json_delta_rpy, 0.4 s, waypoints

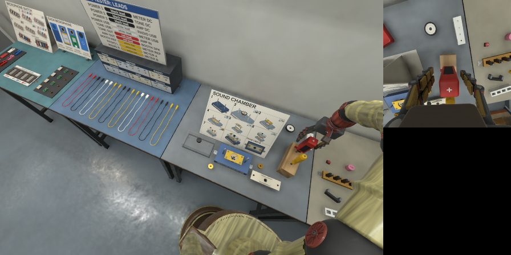R 669 -29 186, 0 0 -100, 3 -100 0, 75. Base. Camera 32 231 987, 38 29 -88, 61 -79 0

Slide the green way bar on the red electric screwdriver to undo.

{"arm": {"position": {"x": -1.6, "y": -1.2, "z": -62.0}, "rotation": {"roll": -0.2, "pitch": -0.1, "yaw": 1.6}}, "base": {"forward": 0.1, "left": 0.8, "turn_left": 0.0}}
